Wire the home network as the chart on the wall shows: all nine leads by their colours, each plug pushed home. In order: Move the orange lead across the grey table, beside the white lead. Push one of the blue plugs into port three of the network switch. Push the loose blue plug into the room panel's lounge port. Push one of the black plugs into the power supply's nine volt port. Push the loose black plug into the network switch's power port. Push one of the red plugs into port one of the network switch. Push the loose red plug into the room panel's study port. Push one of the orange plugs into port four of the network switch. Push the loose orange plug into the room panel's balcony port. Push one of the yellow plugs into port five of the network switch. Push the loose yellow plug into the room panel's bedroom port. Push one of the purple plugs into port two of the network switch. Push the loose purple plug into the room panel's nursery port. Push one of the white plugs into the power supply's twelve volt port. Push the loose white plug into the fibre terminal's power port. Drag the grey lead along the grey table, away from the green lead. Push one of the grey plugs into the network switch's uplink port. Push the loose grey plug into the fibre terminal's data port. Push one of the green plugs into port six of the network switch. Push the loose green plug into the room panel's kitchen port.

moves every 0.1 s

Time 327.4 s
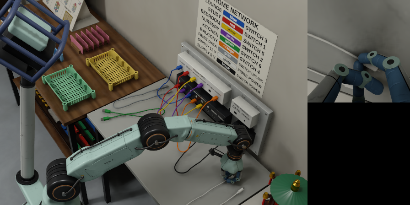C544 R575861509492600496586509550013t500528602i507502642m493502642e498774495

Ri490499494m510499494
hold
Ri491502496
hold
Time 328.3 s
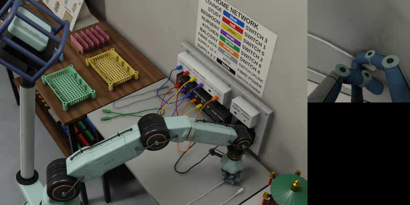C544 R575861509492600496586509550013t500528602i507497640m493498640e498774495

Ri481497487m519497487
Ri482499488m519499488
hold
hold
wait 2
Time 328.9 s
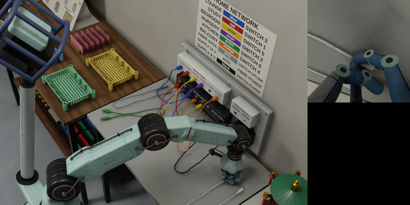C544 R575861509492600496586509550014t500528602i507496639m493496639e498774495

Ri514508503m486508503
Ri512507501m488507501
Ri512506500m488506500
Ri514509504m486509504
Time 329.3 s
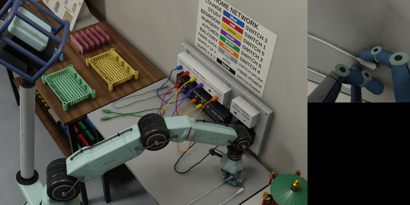C544 R575861509492600496586509550027t500528602i518503640m482503640e498774495

Ri505507505m495507505
Ri500506505m500506505
Ri496503504m504503504
Ri495502503m505501503
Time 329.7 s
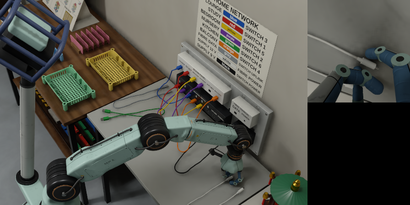C544 R575861509492600496586509550033t500528602i520509646m479509646e498774495

Ri494502503m506502503
Ri493503503m508502503
Ri494503502m507503502
Ri497503500m504503500
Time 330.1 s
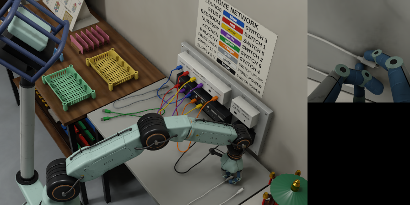C544 R575860509493600496586508550027t500528602i514511648m486510648e498774495

Ri501502498m500503498
R500504501i507502497m492503497
R499502501
R499501501499501500500i506499500m494499500
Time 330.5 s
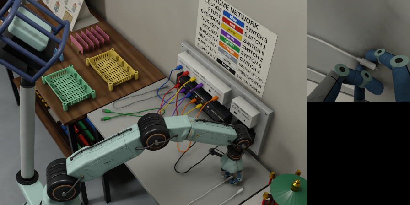C544 R574861509492600496586509550033t500528602i519512645m481512645e498774495

Ri504497501m496497501
Ri500497502m500497502
Ri499497503m502497502
R500501500500499501500i497498503m504497502
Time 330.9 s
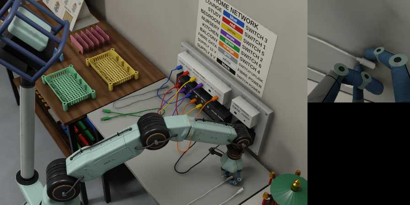C544 R575860509493600495586509549032t500529602i519509647m480509647e498774495

R499501498500496501500i496499502m505498501
R497502495501493500500i496500500m502500499
Ri498501498m500502498
R499502498500498500500i501501496
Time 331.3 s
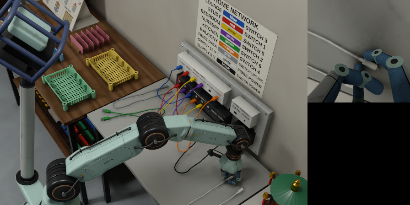C544 R574860508493600496583508555027t500528602i515510647m484509646e497772495

Ri506503497m498502500
Ri506502497
Ri503500501m497502501
Ri500499502m495503501
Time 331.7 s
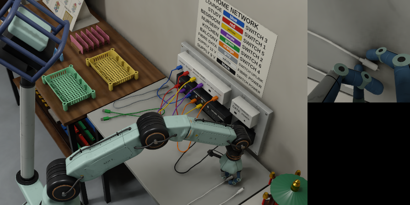C544 R574861508493600496583508556032t500528602i520511645m483510646e497772495

R500502500m494503501
Ri498499501m494503501
R500502500
Ri498499501m496502502
Rm498501502
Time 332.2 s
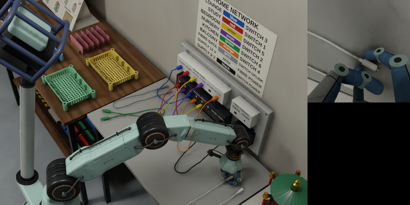C544 R574860508493600496583508556033t500529602i518510646m479511646e497772495

Ri498499501m500501503
Ri488494499m511495501
Ri478488487m522488488
hold
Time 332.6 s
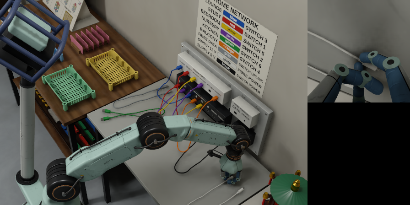C544 R574861508493600496583508556014t500528602i506502643m491504644e497772495

Rm516492488
Ri491499494m511498493
Ri491502495m509501496
hold
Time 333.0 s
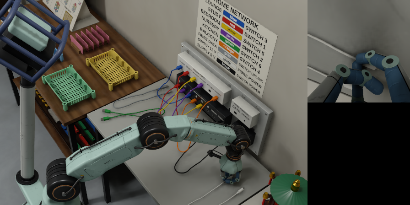C544 R574861508493600496583508556013t500528602i507500641m492501641e498773495

Ri491501495m508500496
Rm508499496
hold
hold
Ri486495491m514494491
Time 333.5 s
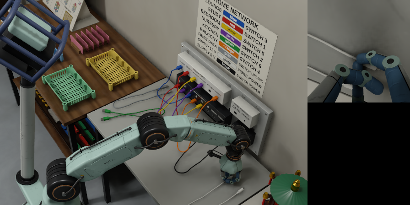C544 R574861508493600496583508556013t500528602i507501641m493502641e498773495

Ri480493484m519491484
hold
Ri481496486m519495486
Ri482499488m518498488
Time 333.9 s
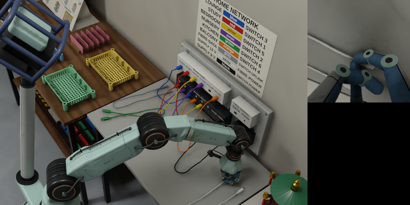C544 R574861508493600496583508556014t500528602i507496639m493497639e498773495

hold
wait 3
Ri514508503m486508502
Ri512507501m488507501
Ri512506500m488506500
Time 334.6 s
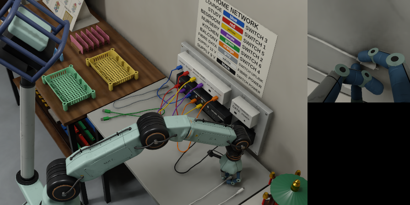C544 R574861508493600496583508556024t500528602i515501640m484503640e498773495

Ri514509504m486509504
Ri505508505m495507505
Ri500506505m501505505
Ri496503504m504502504
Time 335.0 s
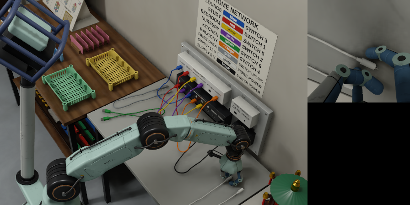C544 R574861508493600496583508556034t500528602i521509644m478510644e498773495

Ri496501503m505501503
Ri495502503m507501503
Ri494503503m508502503
Ri494504502m508502502
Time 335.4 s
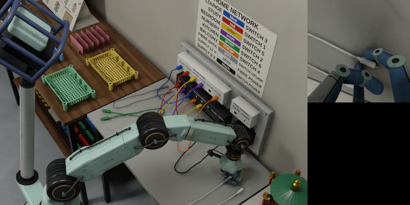C544 R574860508493600496583508556029t500528602i517510647m483510647e497772495

Rm505503501
Ri500503499m500503499
R500504500499500500500i505502497m493503497
R500503500
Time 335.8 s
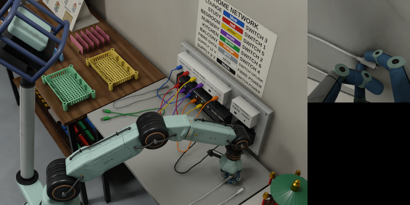C544 R574861508493600495583508556028t500528602i515511646m486511646e497772495

R500501500i505499500m493499500
Ri507497501m492497501
Ri507495502m493495502
Ri506495502m495496502
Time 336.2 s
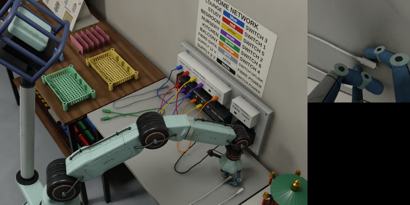C544 R574861508493600495583508556035t500529602i522508646m477508646e497772495

Ri502498503m499498502
R499501499500498501500i498501503m504502502
R498501498500496501500i493505501m509505500
R497502497500495501500i491507499m513507498
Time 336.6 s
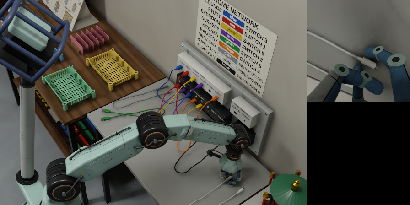C544 R573860508493600495580509559032t500528602i520509648m482511648e497772495

R498502497499496500500i489508497m507504498
R500502498499497500500i491506495m499499499
R500501500i497502495m495497499
Ri505496497m492495500
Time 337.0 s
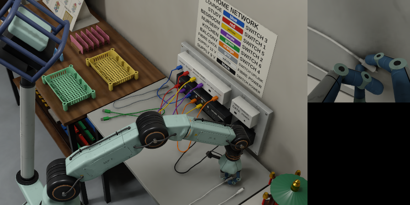C544 R573860507493600494578509562028t500528602i510516644m485511646e497771495

Ri509493500m491496499
Ri507495503m497499500
Ri503499503m501502500
Rm503502501
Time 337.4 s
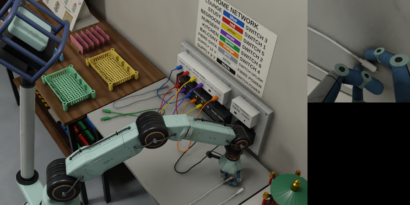C544 R573860507493600494578509562032t500528602i518510646m480510646e497771495

Ri500501501
R500501500i500500501m502500501
R499502501501500499500m503501500
Rm503502500
Rm504503500
